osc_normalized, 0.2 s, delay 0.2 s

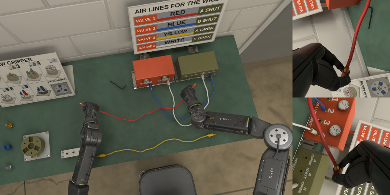R 635 -162 204, 59 -57 -58, 68 73 -2, 3, tips 12 28 104, 13 50 106, 6 38 52, -8 36 47, -18 35 42. L 641 356 216, 55 61 -57, -72 69 3, 3, tips 13 -28 104, 14 -50 105, 5 -38 53, -8 -36 47, -18 -35 43. Base. Camera 383 110 1263, 23 -4 -97, -18 -98 0

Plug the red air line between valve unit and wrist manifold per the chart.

[-0.054, -0.042, 0.050, -0.011, -0.033, 0.126, 1.00, -0.001, 0.019, -0.009, 0.004, -0.015, -0.007, 0.000, 0.000, 0.000, 0.000, 0.000, 0.000, 0.000, 0.000, 0.000, -0.057, -0.176, 0.038, 0.019, -0.031, -0.136, 1.00, 0.003, -0.023, -0.019, 0.002, 0.026, -0.019, 0.000, 0.000, 0.000, 0.000, 0.000, 0.000, 0.000, 0.000, 0.000, 0.000, 0.000, 0.000]
